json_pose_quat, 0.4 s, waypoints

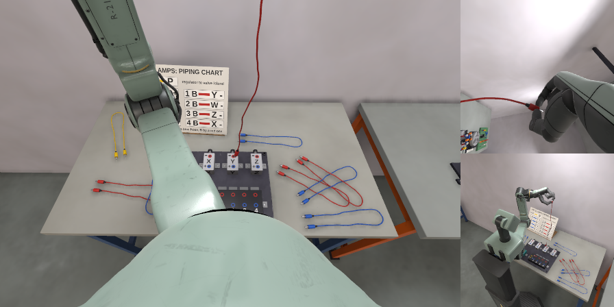R 498 -82 741, -7 -90 -43, 81 -30 50, 1, tips 22 41 129, 25 68 130, 8 54 75, -13 52 67. Base. Head 0 56. Camera 101 1 782, 56 0 -83, 0 -100 0
{"arm": {"position": [0.498, -0.082, 0.741], "rotation": [0.460, 0.761, 0.371, -0.268], "gripper": 0.001, "thumb": [0.022, 0.041, 0.129], "index": [0.025, 0.068, 0.130], "middle": [0.008, 0.054, 0.075], "ring": [-0.013, 0.052, 0.067]}, "base": [0.000, 0.000, 0.000], "head": [0.001, 0.977]}

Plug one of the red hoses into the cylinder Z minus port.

{"arm": {"position": [0.518, -0.138, 0.731], "rotation": [0.445, 0.766, 0.376, -0.271], "gripper": 0.000, "thumb": [0.022, 0.046, 0.127], "index": [0.026, 0.063, 0.127], "middle": [0.008, 0.054, 0.076]}}
